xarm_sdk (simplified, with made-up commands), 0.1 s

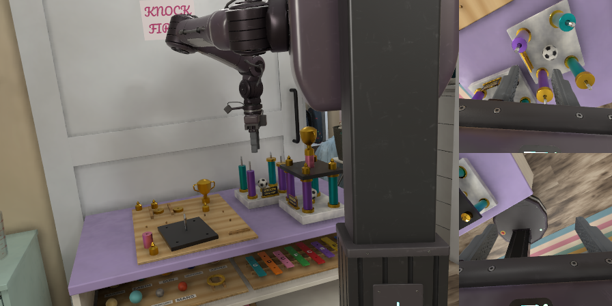R 406 -177 336, 0 0 -100, 0 -100 0, 110. L 516 265 206, 0 0 -100, 100 -9 0, 46. Base. Camera -740 181 459, 97 14 -21, 12 -99 -9
right.set_servo_cartesian([406.3, -176.9, 335.5, -180.0, 0.1, 0.0])
right.set_gripper_position(850)
left.set_servo_cartesian([516.3, 264.8, 206.4, 179.8, -0.1, 84.6])
left.set_gripper_position(354)
base.move(0.0, 0.0, 0.0)

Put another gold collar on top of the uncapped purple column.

right.set_servo_cartesian([406.8, -176.5, 335.4, -180.0, 0.2, 0.0])
left.set_servo_cartesian([504.6, 315.5, 190.2, 179.9, -0.1, 88.8])
